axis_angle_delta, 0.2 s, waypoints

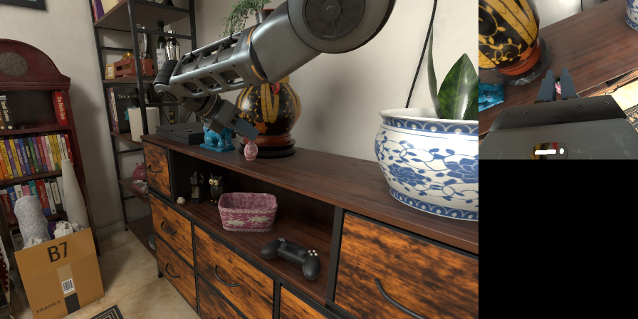R 678 38 344, 80 -22 -56, -27 -96 0, 15. Camera 235 -404 450, 65 71 -27, 74 -67 -1

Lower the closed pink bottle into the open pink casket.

position: -3.8 3.6 0.0; rotation: 0.34 0.92 0.19 7.2; gripper: 0.0
